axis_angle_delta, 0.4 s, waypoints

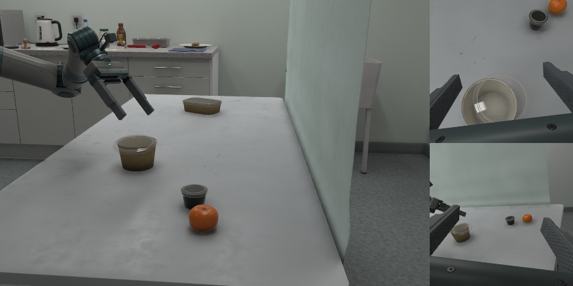R 546 -30 331, 46 89 -7, 82 -45 -36, 128. L 539 571 172, 69 13 -71, 30 -95 11, 128. Camera 1455 -160 435, -62 73 -29, 76 65 1

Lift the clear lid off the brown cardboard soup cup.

right position: 0.0 0.0 0.0; rotation: 0.70 -0.53 0.48 0.1
left position: -2.0 -2.5 -3.9; rotation: 0.23 0.73 0.64 27.5
